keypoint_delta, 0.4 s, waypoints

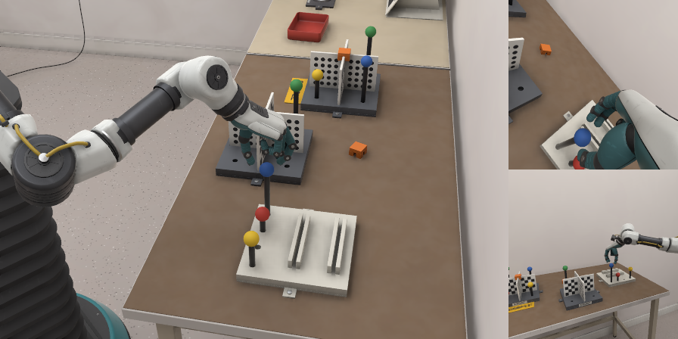R 4 732 1009, 0 100 0, 99 0 13, 41, tips 15 19 124, 24 75 125, 7 75 125, -10 40 66, -22 40 60. Base. Camera 901, -2 60 80, 100 3 0

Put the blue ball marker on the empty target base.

R501501501505499501496499500t500500500i500500500m500500500r500500500l500500500 B500500500
